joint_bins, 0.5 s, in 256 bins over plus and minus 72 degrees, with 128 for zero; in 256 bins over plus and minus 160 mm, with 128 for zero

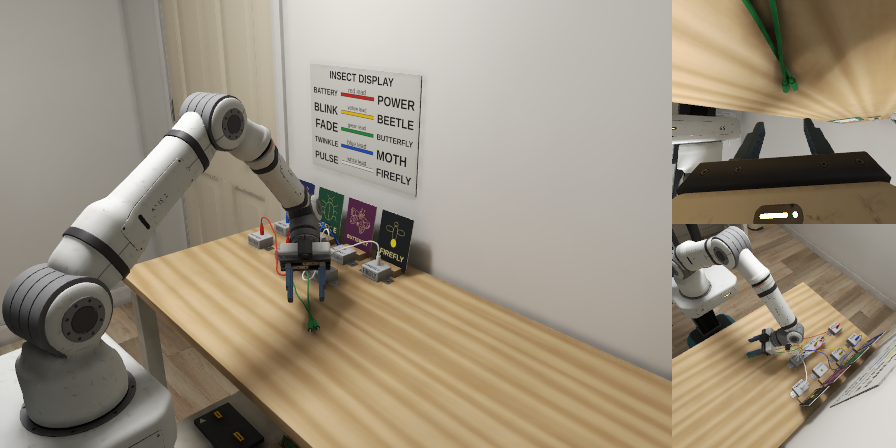R joints -13 53 87 -29 92 -22, 530 -5 895, -56 -62 -54, 74 -67 0, 55. Torso joints 492. Base. Camera -136 -766 1465, 65 66 -37, 71 -71 -1

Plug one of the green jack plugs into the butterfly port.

129 132 138 127 115 134 128 128 128 128 128
